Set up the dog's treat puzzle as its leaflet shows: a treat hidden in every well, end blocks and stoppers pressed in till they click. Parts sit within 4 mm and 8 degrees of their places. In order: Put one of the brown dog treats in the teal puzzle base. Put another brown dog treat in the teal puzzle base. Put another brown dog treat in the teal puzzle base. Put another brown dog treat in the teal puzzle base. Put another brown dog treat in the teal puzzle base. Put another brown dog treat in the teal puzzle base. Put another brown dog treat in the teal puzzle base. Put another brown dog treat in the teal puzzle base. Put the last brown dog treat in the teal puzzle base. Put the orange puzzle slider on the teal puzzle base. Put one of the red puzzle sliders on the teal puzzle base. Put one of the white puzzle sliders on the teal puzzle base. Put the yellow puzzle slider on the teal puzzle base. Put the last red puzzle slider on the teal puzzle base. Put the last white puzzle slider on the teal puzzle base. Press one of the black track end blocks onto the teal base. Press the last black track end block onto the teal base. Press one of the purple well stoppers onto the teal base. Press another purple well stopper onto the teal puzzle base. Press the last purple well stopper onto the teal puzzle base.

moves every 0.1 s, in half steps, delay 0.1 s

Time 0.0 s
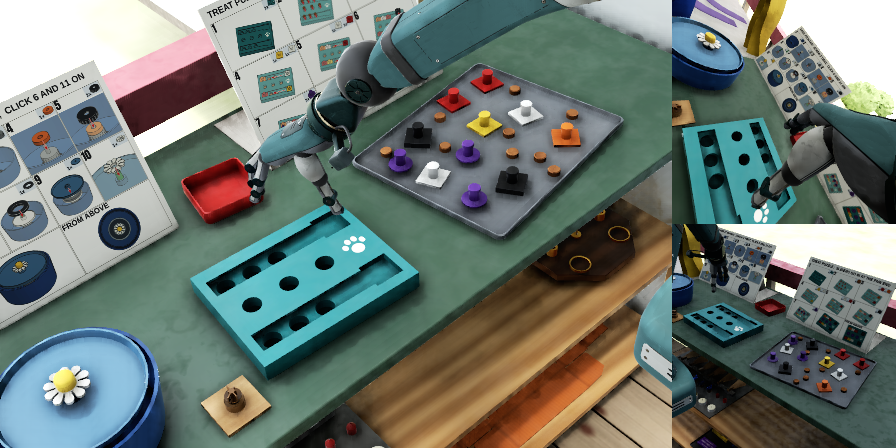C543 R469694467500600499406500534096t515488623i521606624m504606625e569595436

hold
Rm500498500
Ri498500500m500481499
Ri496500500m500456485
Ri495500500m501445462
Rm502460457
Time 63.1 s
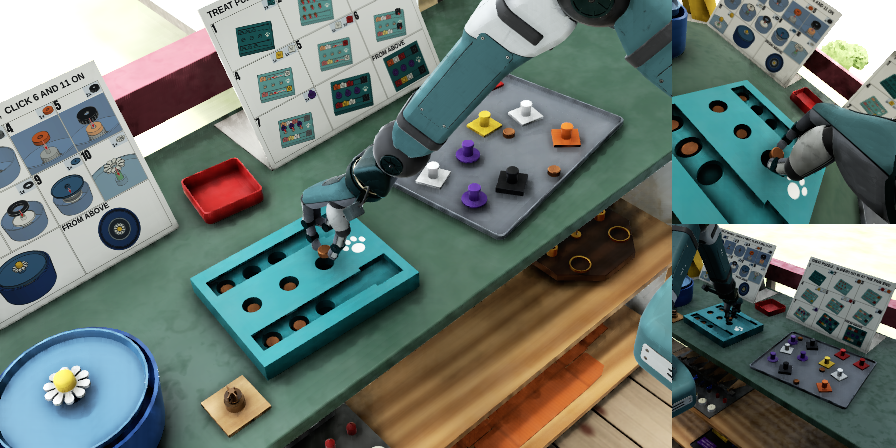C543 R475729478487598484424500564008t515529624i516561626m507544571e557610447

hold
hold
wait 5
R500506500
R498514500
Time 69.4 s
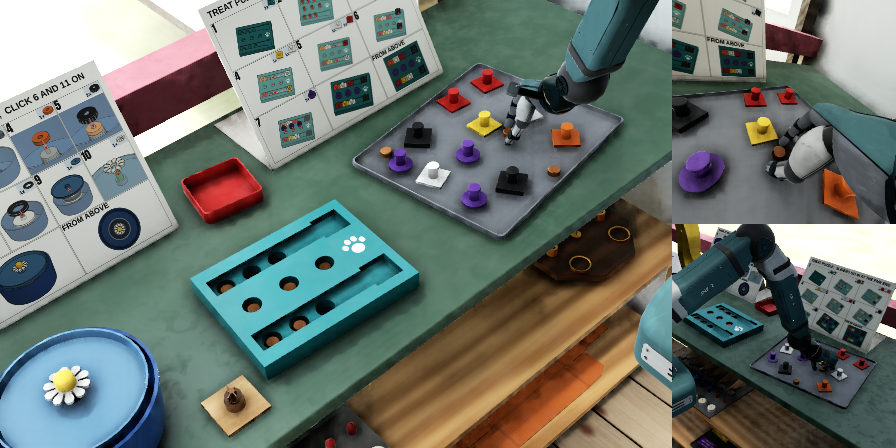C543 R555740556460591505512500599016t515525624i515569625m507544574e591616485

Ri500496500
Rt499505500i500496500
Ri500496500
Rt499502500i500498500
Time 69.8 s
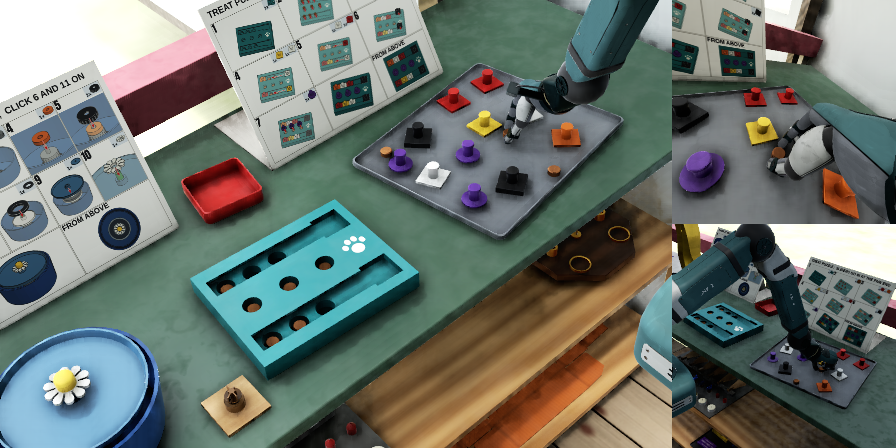C543 R555740555460591505512500599009t516530625i515564625m507544574e591616485

Rt499502499i500498499m500500499
Rm500500498
Rt499503499i500497499m500500497
Ri500498500
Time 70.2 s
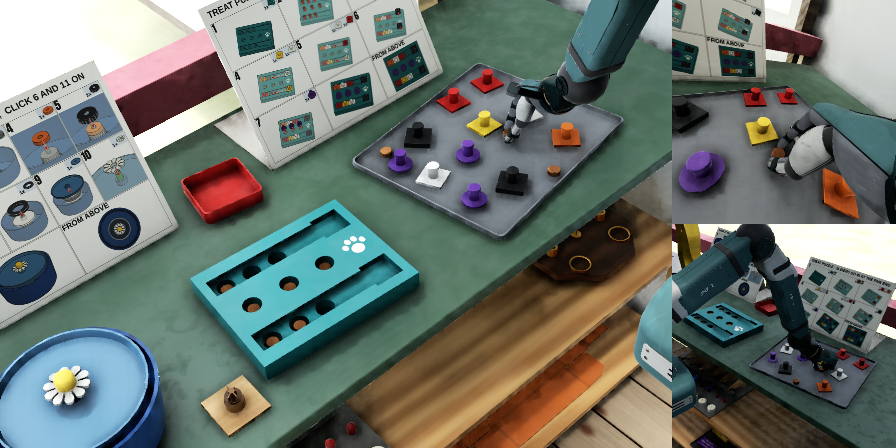C543 R555740556460591505512500599008t516530624i515563625m507544572e591616485

hold
R502498500
R510478499t500503500
R515454493500502500500
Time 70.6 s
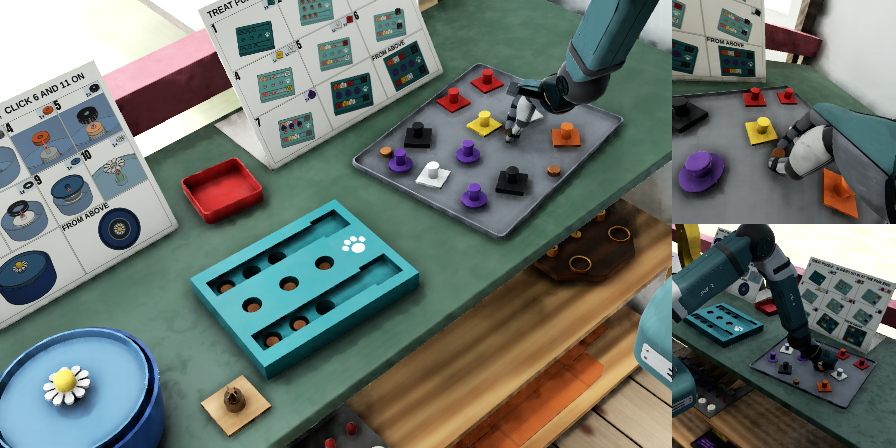C543 R555739555460591505512500599008t515530624i515563625m507544571e591615485

R500438478500498500500
R475436462500492500500
R445458450500486500500
R422482444500482500500
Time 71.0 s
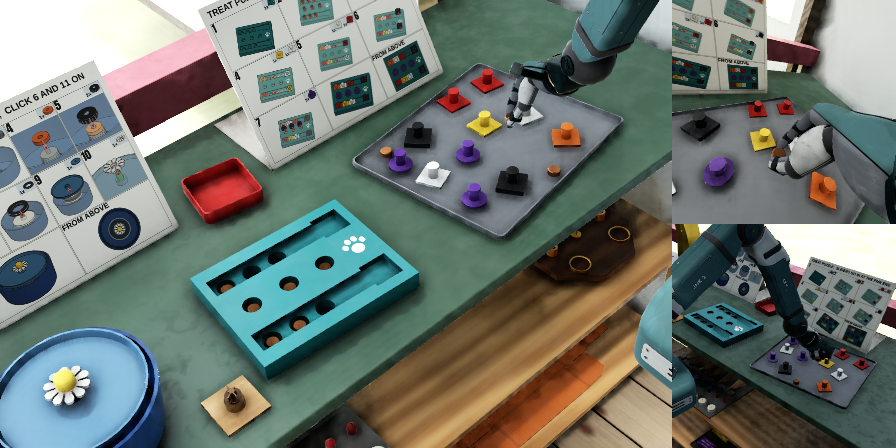C543 R553726550460591504509499600008t515531625i515563625m507544571e593606478

R412496444498480500500
R410500441498480500500
R408500439500478500500
R408500439500478500500
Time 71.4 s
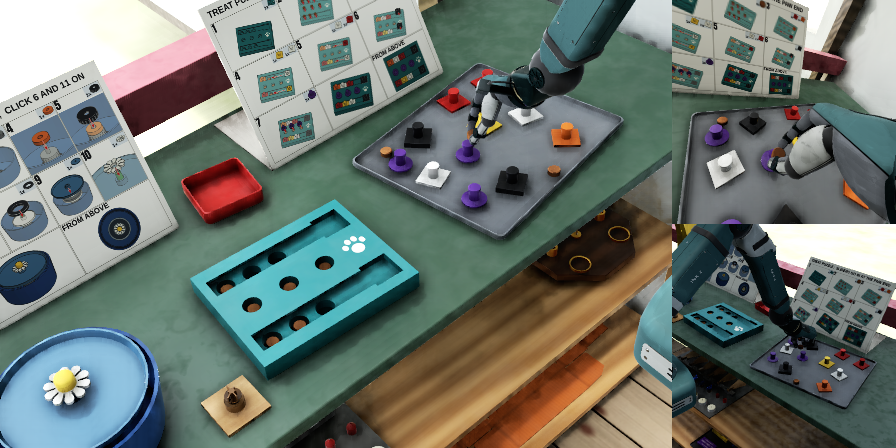C543 R534725537460592497493500600008t515531625i515563625m507544571e586603472

R408500441500480502500
R408498441500480502500
R408498439500480500500
R410500439500480500500
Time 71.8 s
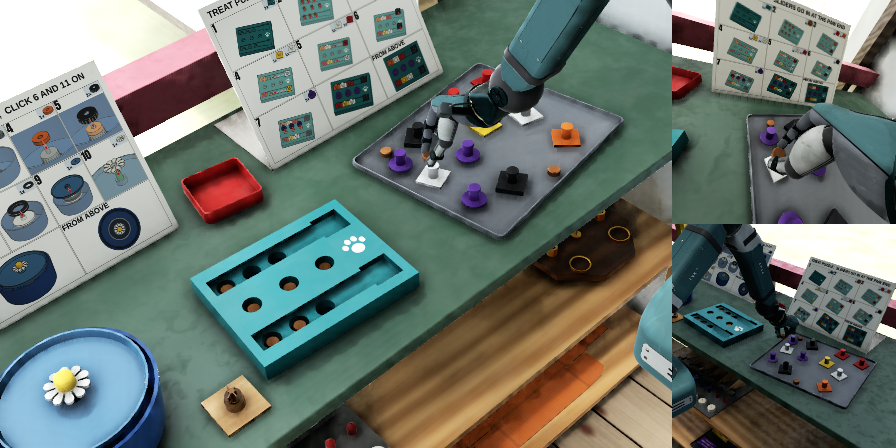C543 R513725522461591490476500597008t515531625i515563625m507544571e576605465

R410500439500480500500
R408500439500480500500
R410500439500480502500
R410500439500482502500
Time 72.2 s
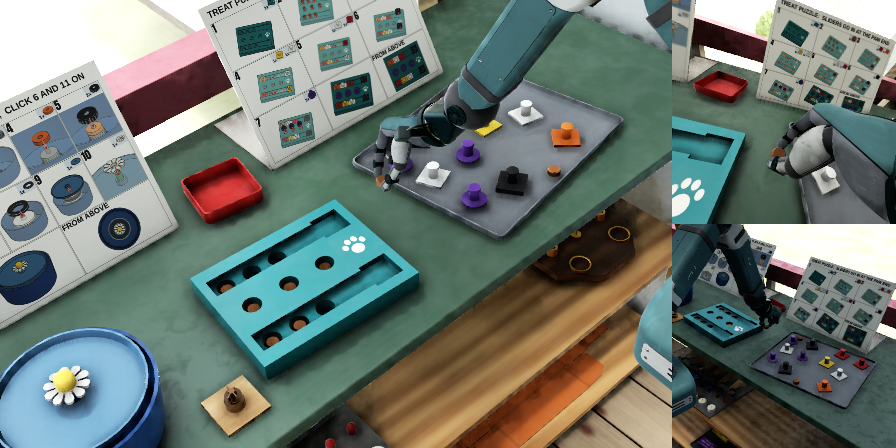C543 R496725511463592485463500593008t515531625i515563625m507544571e569607461

R410498441500482500500
R410498439500482500500
R410500439500484502500
R412500440500484502500
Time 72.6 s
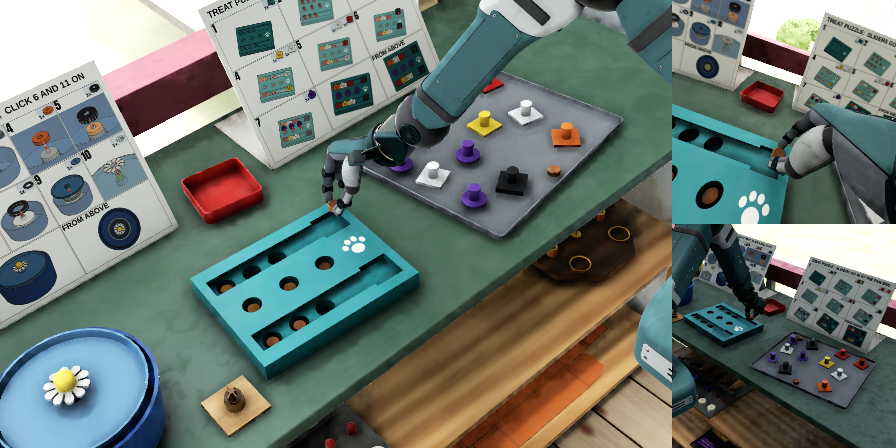C543 R474725497465591479449500586008t515531625i515563625m507544571e559612455

R416502442500484500500
R423506448500486500500
R443514462500490502500
R466518475
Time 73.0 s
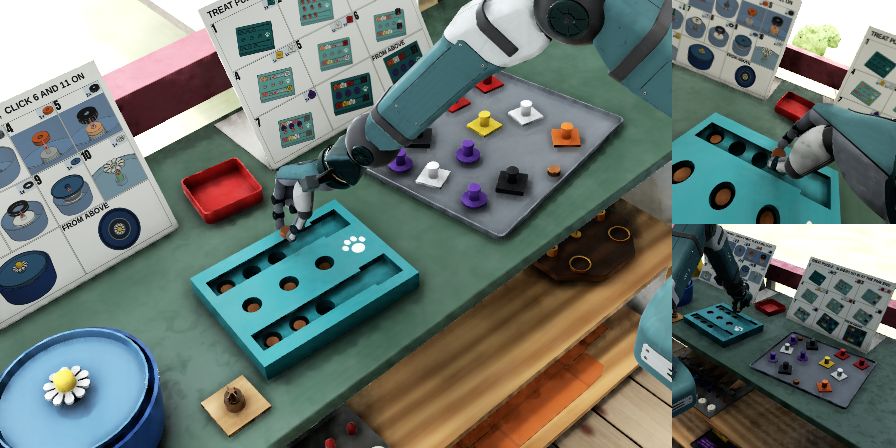C543 R458727486468592476440500580008t515531625i515563625m507544571e551619450

R485514487500498500500
hold
hold
R500498500500500502500
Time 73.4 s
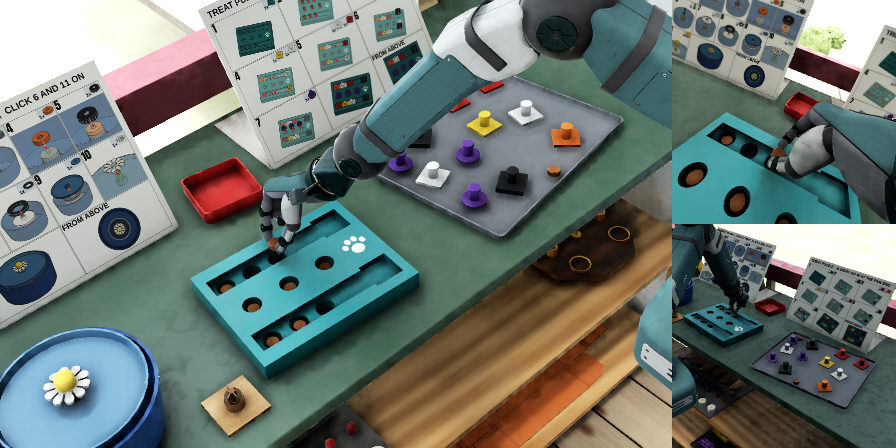C543 R456729484468592475440500580008t515531625i515563625m507544571e550621450

hold
hold
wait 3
R500508500
R500514498
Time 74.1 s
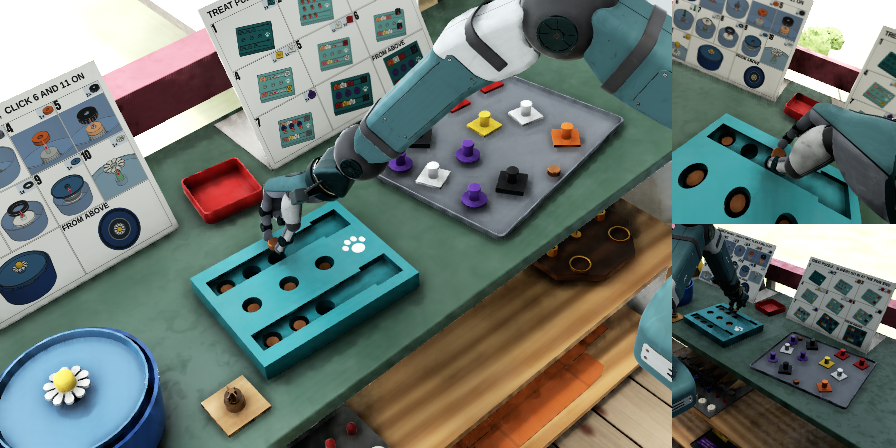C543 R456729484467591476440500580008t515531625i515563625m507544571e550621450

R500516498
R500514500
R500508500t500501500i500499500
Rt500499500i500501500
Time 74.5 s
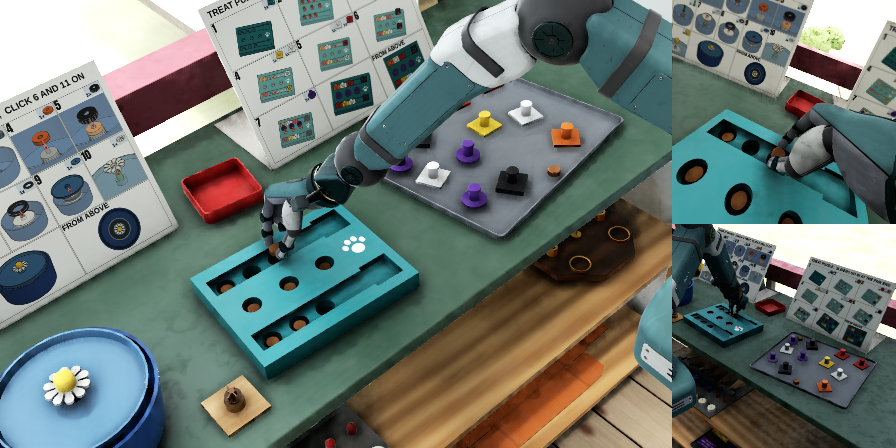C543 R456732484467591476440500580008t515531625i515563625m507544571e549623450

Rt500497500i500503500
Rt500496500i500504500
hold
Rt500497500i500501500
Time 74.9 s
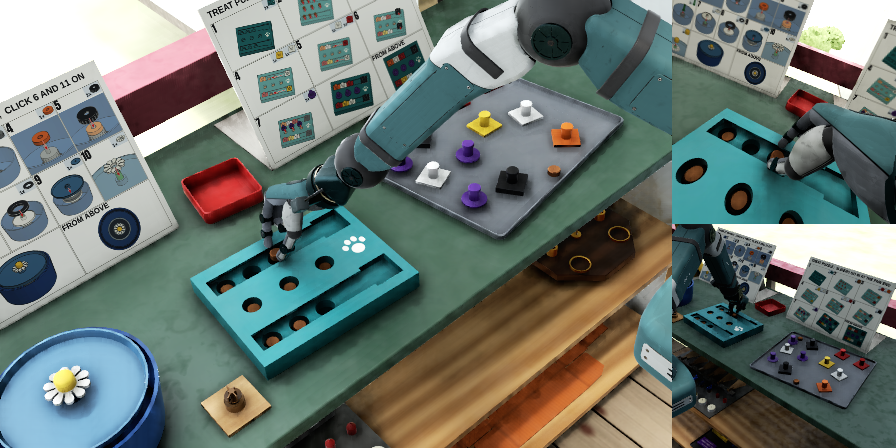C543 R456732484467591476440500580012t515528625i515567625m507544571e549623450

hold
hold
Rt500499500
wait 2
R513484513500502500500
R526472530500504498500t500496500i500502500m500500501
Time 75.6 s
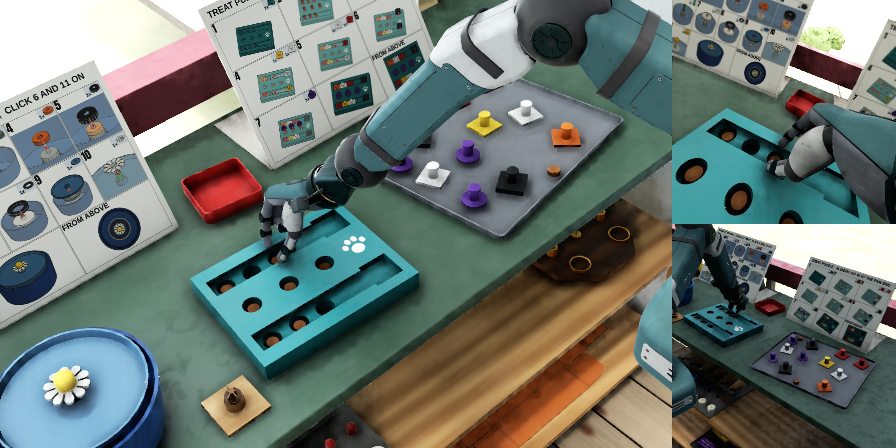C543 R456731485467591476440500580015t515526625i515567625m507544571e550622451

R539476549507500490500t500498500m500500502
R546488561511492485500i500502500
R544496561515486481500m499500502
R536496553518480479500
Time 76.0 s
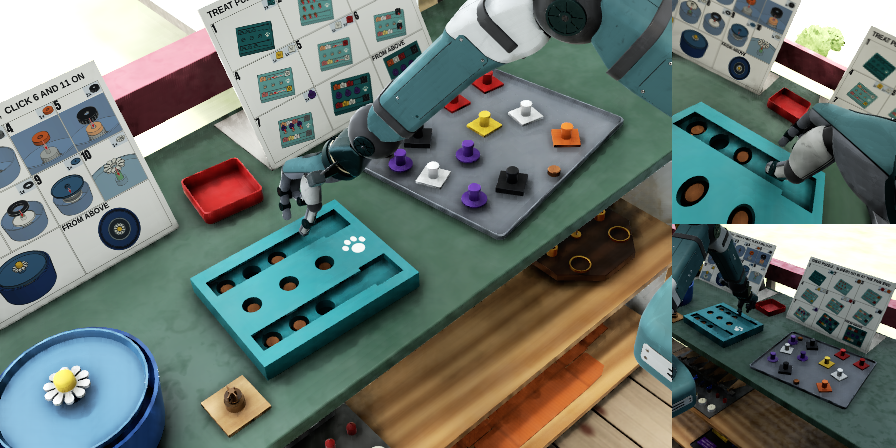C543 R466728497477596482436500577018t515523625i515569625m507544573e554618455

R531498544518476479500
R527498540517476481500
R526500536517476483500
R524498536519474485500
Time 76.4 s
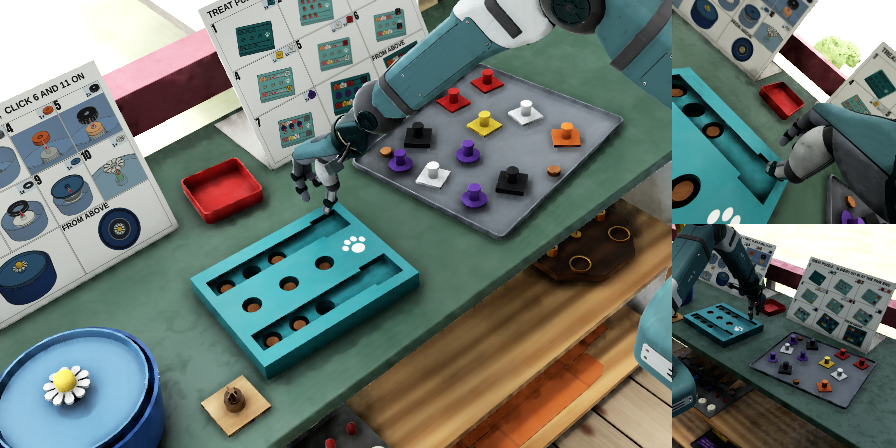C543 R472728506494600493423500564018t515523625i515569625m506544574e556618458

R524500534519474485500
R524500532519474487500
R524500532519474487500
R526500532521474489500
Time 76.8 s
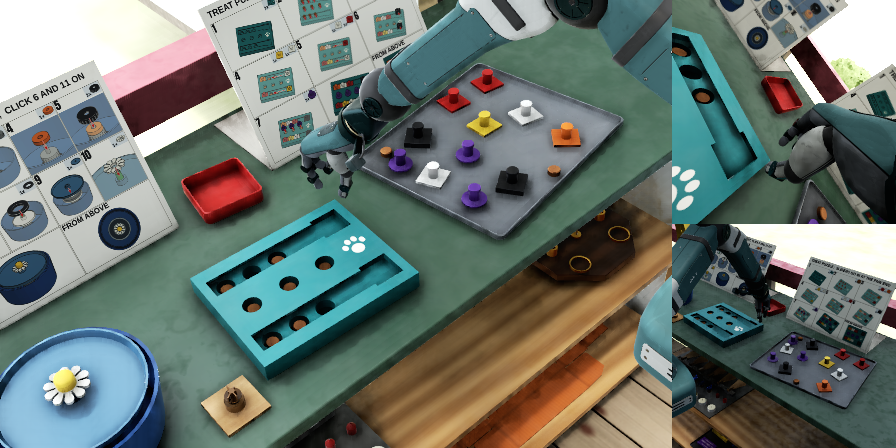C543 R477728513503600506413500550018t515523625i515569625m506544574e558618460

R526500532521476489500
R528500534523476490500
R531502536525476492500
R533502540525478492500
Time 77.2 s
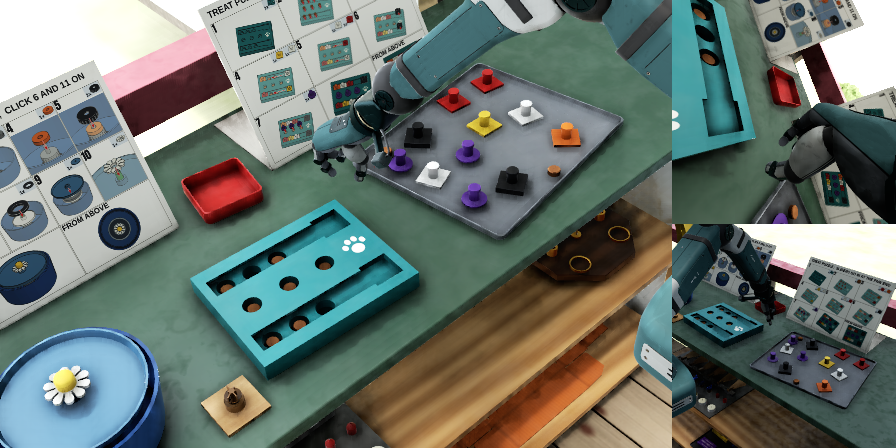C543 R483728521508597524405500532018t515523625i515569625m506544574e560617462

R541502549527480492500
R546502559527484494500
R551504568520494495500
R551508570512504497500
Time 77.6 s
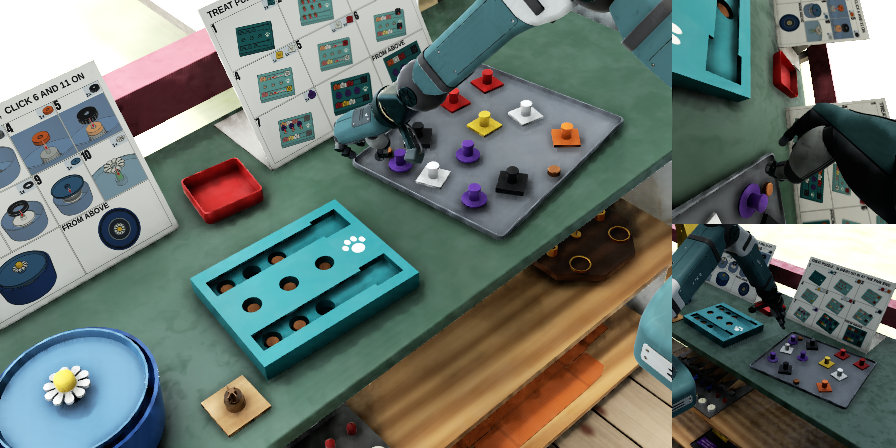C543 R492728533509590543402500519018t515523625i515569625m506544574e563617466

R538516555504508498500
R524520536502506500500
R511512519
hold
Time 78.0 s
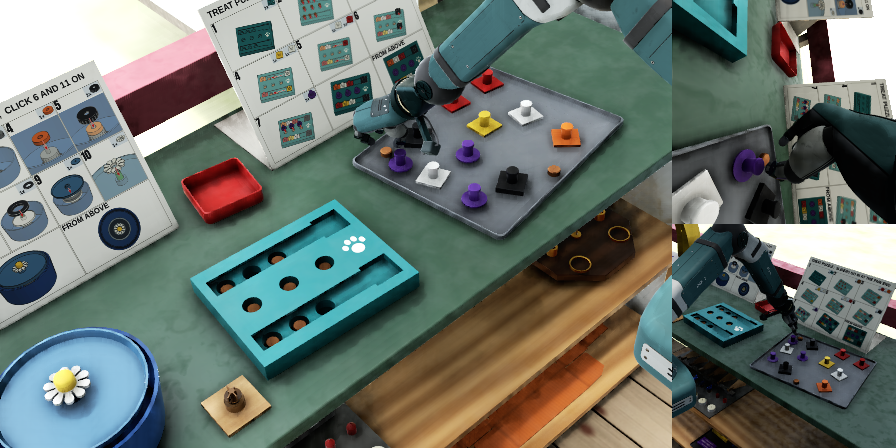C543 R499731543511588546403500523018t515523625i515569625m506544574e566620472

hold
hold
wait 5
R501514512500502500500
R502528522500504500500
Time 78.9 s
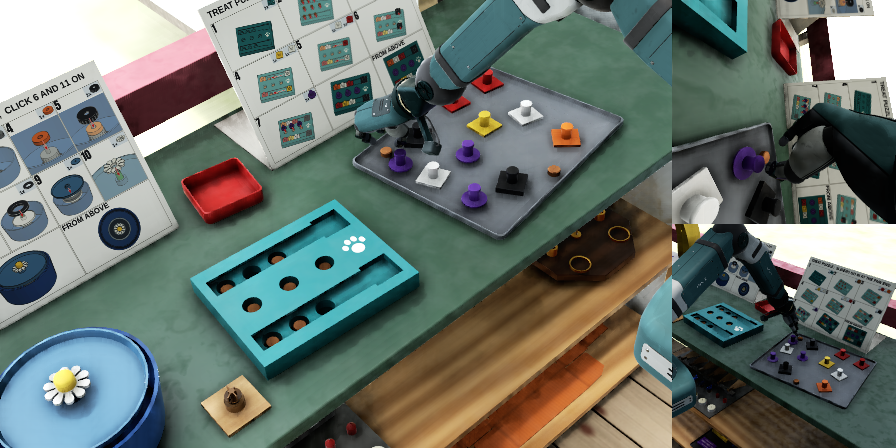C543 R499732544511588546403500523018t515523625i515569625m506544574e566620472

R504532522
R507526517500502500500
R514516507500502500500
R520504497500502500500
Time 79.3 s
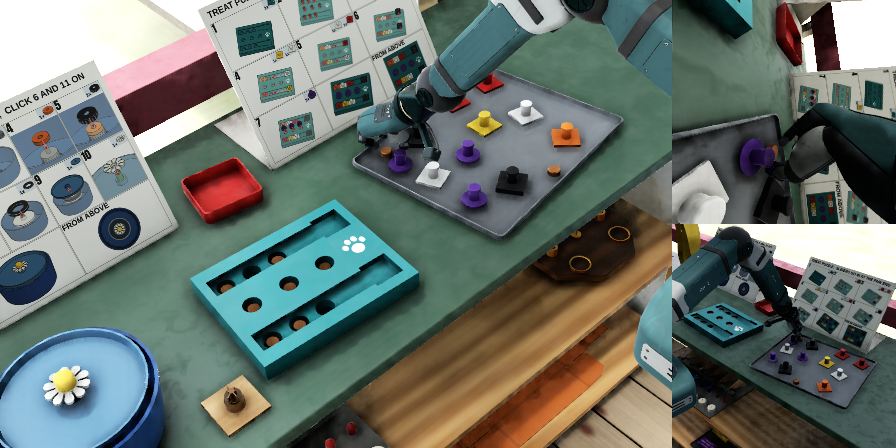C543 R501738548512588545403500526018t515523625i515569625m506544574e565626475

R527500494500502500500
R525500494500502500500
R514500497500502500500
hold
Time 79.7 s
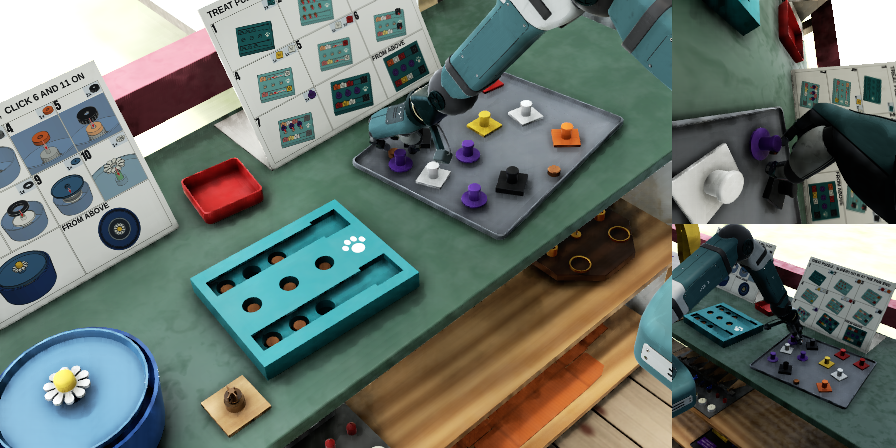C543 R505738547513588545404500527018t515523625i515569625m506544574e566624475

R494500502
R488502503
R492508501500500500500
R498512500
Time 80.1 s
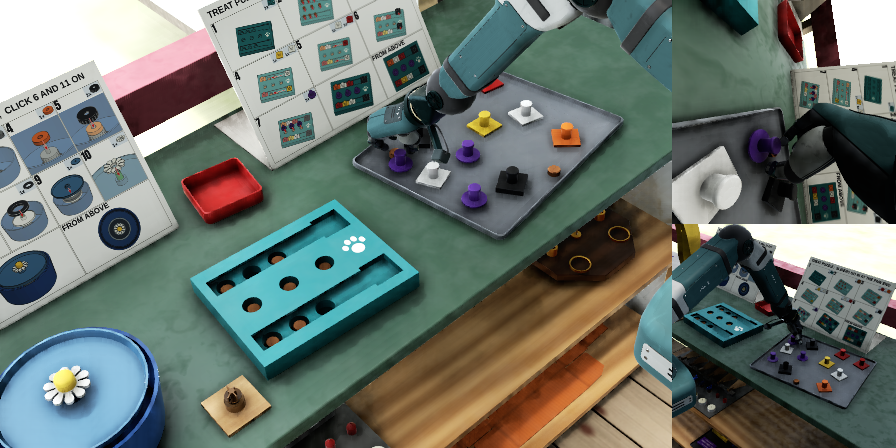C543 R504738547513588545404500527018t515523625i515569625m506544574e566624475

R500508500
hold
Rt500506500i500495500
hold
Rt500506500i500495500
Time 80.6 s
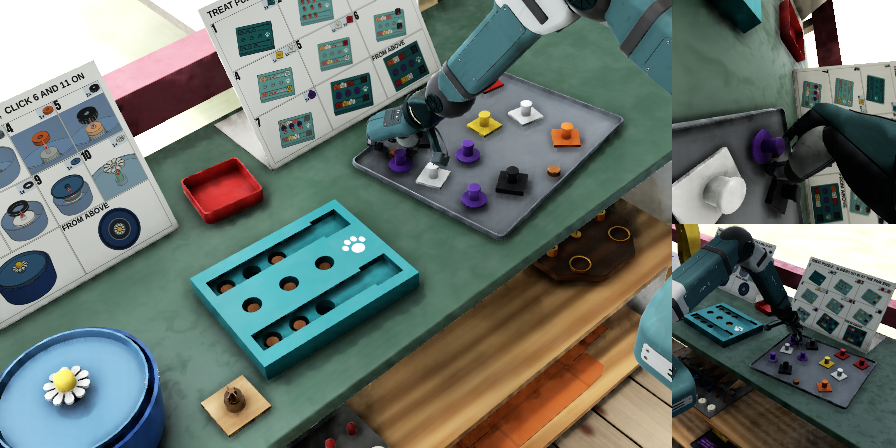C543 R504740547513588545404500527014t515526625i515568626m506544574e566626476

Rt500505500i500494500
Rt500503499i500496499
Rt500503499i500496499m500500498
R500502500t500503499i500496499
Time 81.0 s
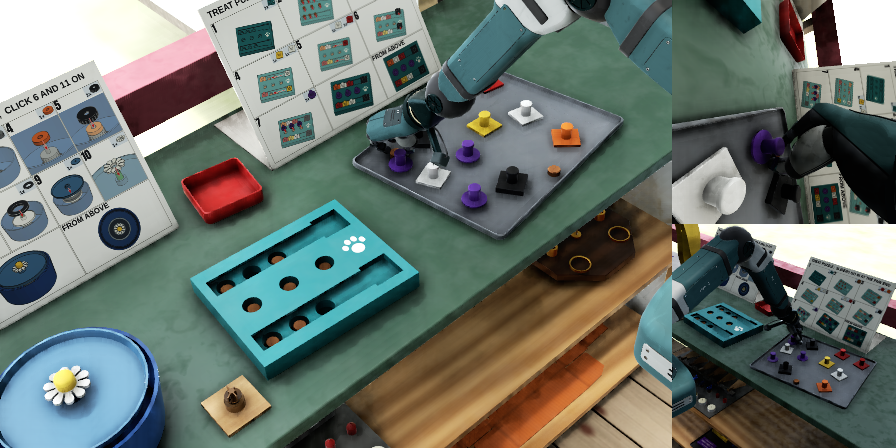C543 R504740547513588545404500527008t515531624i515563625m506544574e566626476

Rm500500497
hold
hold
R497480488500498500500
